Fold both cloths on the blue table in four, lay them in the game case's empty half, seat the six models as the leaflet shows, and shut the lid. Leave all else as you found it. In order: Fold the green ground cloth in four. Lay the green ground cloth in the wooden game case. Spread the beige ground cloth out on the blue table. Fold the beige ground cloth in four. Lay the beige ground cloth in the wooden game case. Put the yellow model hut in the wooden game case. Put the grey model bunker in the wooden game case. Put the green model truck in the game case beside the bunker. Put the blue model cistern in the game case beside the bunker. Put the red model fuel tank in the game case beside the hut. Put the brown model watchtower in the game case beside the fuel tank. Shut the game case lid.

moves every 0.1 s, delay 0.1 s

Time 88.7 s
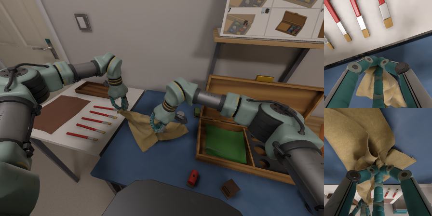C541 R493616350464593510432481429000t500494647i507507647m495504647e572562304 L447612380500600500510500600000t500506648i506497648m490496647e404546323 E515540

hold
hold
hold
hold
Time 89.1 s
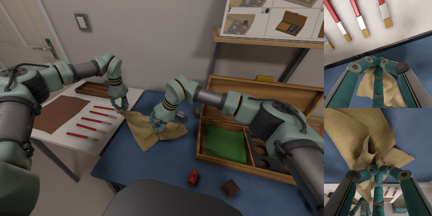C541 R493615350464593510432481429000t500494647i507507647m495504647e572561304 L447612380500600500510500600000t500506648i506497648m490496647e404546323 E515540

R501495497 L500495496
R502491496500500499500 L500491494
R503483493500499498500 L499483490
R504476490500499497500 L499477487
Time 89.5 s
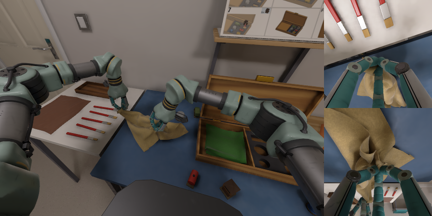C541 R493614350464593510432481429000t500494647i507507647m495504647e573560304 L446611379500600500510500600000t500506648i506497648m490496647e404545323 E515540

R505469486499499496500 L498469481
R506462483499499495500 L497463476
R507457479499498493500 L495458469
R507454475498498493500 L495456464
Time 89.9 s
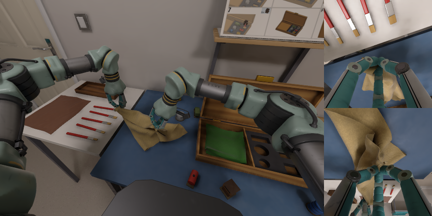C541 R494606347468594509432484429000t500494647i507507647m495504647e573553304 L446603375500600500510500600000t500506648i506497648m490496647e400541320 E515540

R506454471498498492500 L493457459
R505456469498499493500 L493459456
R504459468498499493500m520487485 L492462453
R504462467498500493500 L492465451
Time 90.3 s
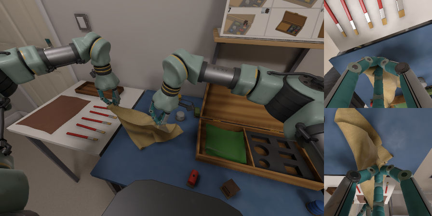C541 R496592339475597507432488427000t500494647i507507647m495504647e574540303 L444590363500600501510499600000t500506648i506497648m490496647e393535314 E515540

R503465468498500493500 L492469453
R503469470498500494500 L493473456
R502474475499500495500 L494477462
R502479479499500496500 L495481469
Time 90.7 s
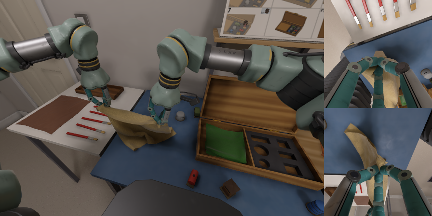C541 R497581329483598505431492428000t500494647i507507647m496504647e573530301 L441580349500600501510499600000t500506648i506497648m490496647e386532306 E515540

R502484484 L497486477
R502488488499500498500 L498489483
hold
hold
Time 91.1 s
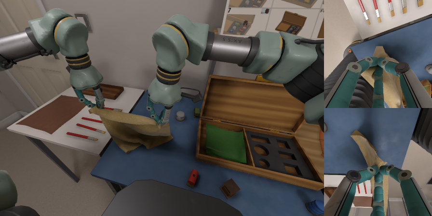C541 R498576324486599504431493428000t500494647i507507647m496504647e573525300 L439575341500600500510500600000t500506648i506497648m490496647e382531302 E515540

hold
hold
hold
hold
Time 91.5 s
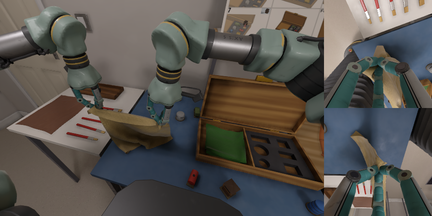C541 R498575323487599503431493428000t500494647i507507647m496504647e572524299 L439574340500600500510500600000t500506648i506497648m490496647e382530302 E515540

hold
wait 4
R502496500500499500500 L502496500500499500500
R503492503500498500500 L504492503500498500500
R506486507501496499500 L506486507500496500500
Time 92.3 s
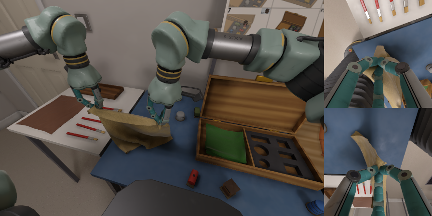C541 R498574323487599503432493427000t500494647i507507647m496504647e572524299 L439574340500600500509500600000t500506648i506497648m490496647e382530302 E515540

R508481512501494499500 L508480512500494500500
R512475517501491498500 L511474518500491500500
R515470522501489498500 L515469523501488500500
R519466529502486497500 L518466529501485500500
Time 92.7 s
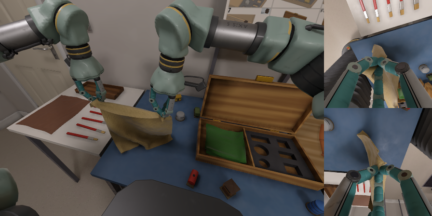C541 R501569328488599503437495423000t500494647i507507647m496504647e572520298 L442568344500600499502501600000t500506648i506497648m490496647e386527304 E515540

R522464534503484497500 L522464535501483500500
R524464539504481496500 L524464540500481500500
R526466542505480496500 L526466543500479500500
R527470544506478496500 L527469545501477500500
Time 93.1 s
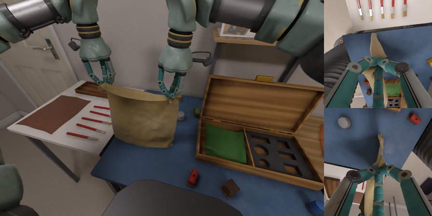C541 R507558339491600504451499413000t500494647i507507647m496504647e569513295 L448557356500600500483500599000t500506648i506497648m490496647e396519310 E515540

R528473545508478495500 L528473546502477500500
R528477544510478495500 L528478545502477500500
R528481543511479495500 L527481544503478499500
R525485539512481495500 L525485539504480499500
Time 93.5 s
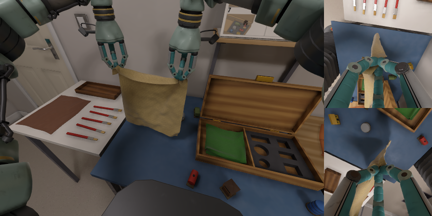C541 R516550354494599510473508404000t500494647i507507647m496504647e563508293 L457549371500600500459500591000t500506648i506497648m490496647e413512317 E515540

R523488534512483496500 L522488535504482499500
R518491527511486497500 L518491528504485499500
R515494521510489497500 L514494522504488500500
R511496515508492498500 L510496515504491500500
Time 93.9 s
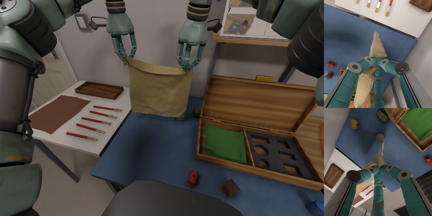C541 R522547365495598521492520402000t500494647i507507647m496504646e559508294 L463546382501600504442497582000t500506648i506497648m490496647e429511321 E515540

R508497510506495499500 L507497510503494500500
R505498505504497499500
L503498501
hold
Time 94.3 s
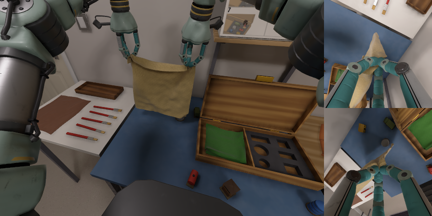C541 R525546369495596527498527404000t500494647i507507647m496504646e561509294 L465546386501600507437495577000t500506648i506497648m490496647e435511322 E515540

hold
hold
hold
hold
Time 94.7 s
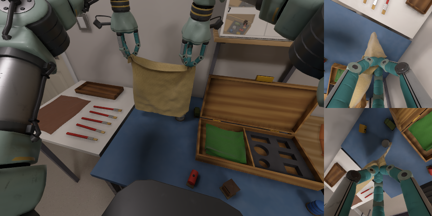C541 R525546369496596527498527404000t500494647i507507647m496504646e561509294 L466545386501600507437495577000t500506648i506497648m490496647e435511323 E515540

R501499497
L501499497
hold
hold
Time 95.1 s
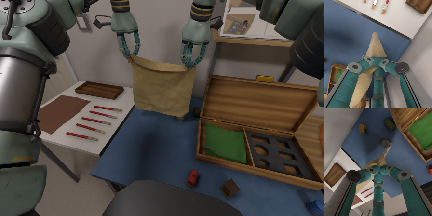C541 R525546369496596527498527404000t500494647i507507647m496504646e561509294 L466546386501600507437495577000t500506648i506497648m490496647e435511323 E515540

hold
hold
hold
hold
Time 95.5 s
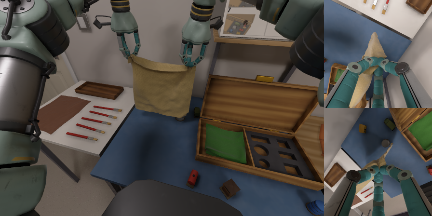C541 R525546369496596527498527404000t500494647i507507647m496504646e561509294 L466546386501600507437495577000t500506648i506497648m490496647e435511323 E515540

hold
hold
hold
R500500497 L500500497
R500504494498500500500 L499504494499499500500
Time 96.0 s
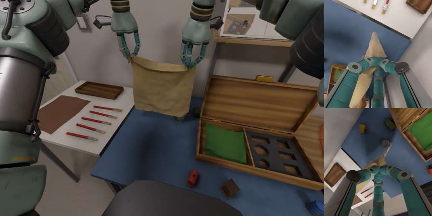C541 R525546369496596527498527404000t500494647i507507647m496504646e561509294 L466546386501600507437495577000t500506648i506497648m490496647e435511323 E515540

R498510490495500500500 L498510490
R496520484489500499500 L495520483497500500500
R493530477485500498500 L492530476496500500500
R490540469483500497500 L489540468495500500500
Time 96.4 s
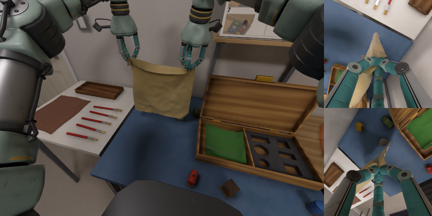C541 R524550366496598521498520402000t500494647i507507647m496504646e560510295 L465550383500600505436496577000t500506648i506497648m490496647e427514323 E515540

R488546462484499497500 L488546461496500500500
R488549456487500497500 L487549455497500501500
R488550453491500498500 L487549451
R488550450e532526506 L487549449499500500500
